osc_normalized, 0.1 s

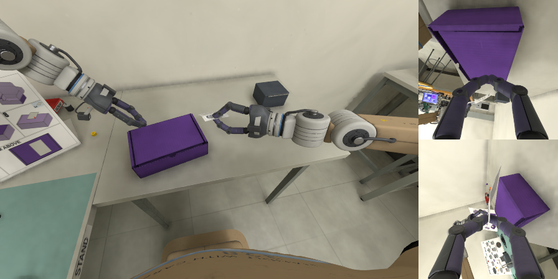R 437 -86 963, 54 81 -23, -33 -5 -94, 0, tips 0 -6 145, 0 6 145. L 479 146 938, -1 -60 -80, 96 21 -17, 0, tips 0 6 146, 0 -5 147. Base. Head -9 50. Camera 107 -12 1273, 63 -9 -77, -15 -99 0

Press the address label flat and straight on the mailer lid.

[0.005, 0.146, 0.001, -0.006, 0.003, 0.027, 1.00, 0.000, 0.000, 0.000, 0.000, 0.000, 0.000, 0.019, -0.013, 0.000, -0.005, 0.015, 0.024, 1.00, 0.000, 0.000, 0.000, 0.000, 0.000, 0.000, 0.000, 0.000, 0.000, 0.000, 0.000]
